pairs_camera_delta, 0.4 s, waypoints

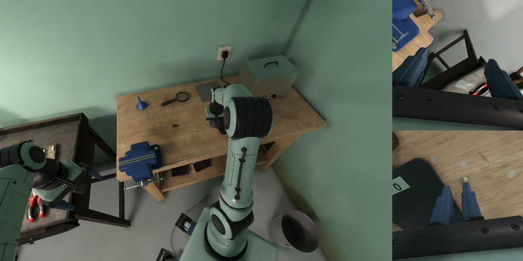R 91 -39 824, -1 46 89, -99 8 -6, 18. L -354 188 493, 0 57 82, -49 72 -50, 94. Camera 704, 0 -57 -82

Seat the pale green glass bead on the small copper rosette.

R: position x=-15 y=+3 z=+20 rotation rx=+2.6 ry=-2.1 rz=-2.2 | L: position x=+0 y=+0 z=+0
